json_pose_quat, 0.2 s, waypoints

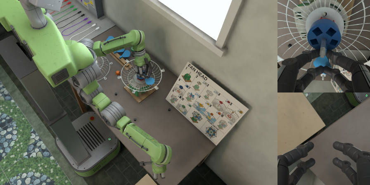R 122 -669 98, 0 1 -100, 56 83 1, 36, tips 19 -26 147, 18 26 146, -18 26 147, -18 -26 147. L 433 -235 185, -4 -39 -92, 100 -1 -4, 6, tips 18 10 147, 18 -12 147, -18 -5 145, -18 5 145. Base. Camera -165 -854 1350, 35 40 -84, 75 -66 0
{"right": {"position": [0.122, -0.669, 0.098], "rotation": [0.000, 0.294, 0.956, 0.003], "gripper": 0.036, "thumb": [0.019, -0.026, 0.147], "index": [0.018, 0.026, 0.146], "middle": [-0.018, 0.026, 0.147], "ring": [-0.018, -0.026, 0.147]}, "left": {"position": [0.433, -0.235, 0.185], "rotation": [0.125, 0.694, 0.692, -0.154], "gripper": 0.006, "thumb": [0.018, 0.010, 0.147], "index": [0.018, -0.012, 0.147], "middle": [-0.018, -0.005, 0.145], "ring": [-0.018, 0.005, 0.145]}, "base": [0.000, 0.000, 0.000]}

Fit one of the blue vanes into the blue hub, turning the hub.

{"right": {"position": [0.122, -0.669, 0.099], "ring": [-0.018, -0.025, 0.147]}, "left": {"position": [0.433, -0.234, 0.184], "rotation": [0.125, 0.692, 0.694, -0.155], "gripper": 0.000, "thumb": [0.018, 0.003, 0.144], "index": [0.018, -0.001, 0.143], "middle": [-0.018, 0.003, 0.141], "ring": [-0.018, -0.003, 0.141]}}
